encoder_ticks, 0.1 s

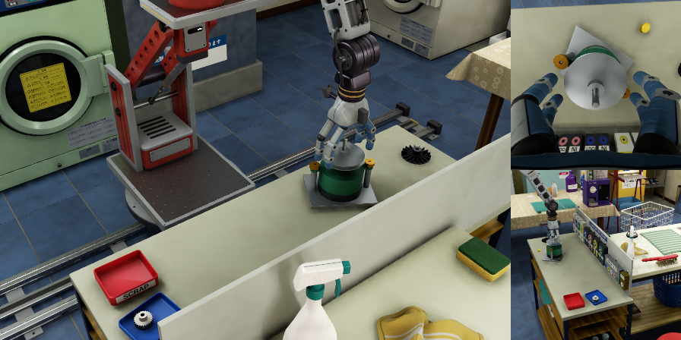R joints -3 61 91 0 28 -86, 781 36 131, 0 0 -100, 1 100 0, 111, tips 19 -64 146, 18 63 147, -18 64 147, -18 -64 147. Torso joints 565. Base. Camera 1536 -772 911, -64 46 -61, 58 81 0
2009,2742,3081,2052,2369,1068,111,19,-64,146,18,63,147,-18,64,147,-18,-64,147,565,0,0,2048

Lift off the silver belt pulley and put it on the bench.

2009,2752,3077,2052,2361,1068,100,19,-56,146,18,58,147,-18,59,147,-18,-60,147,565,0,0,2048
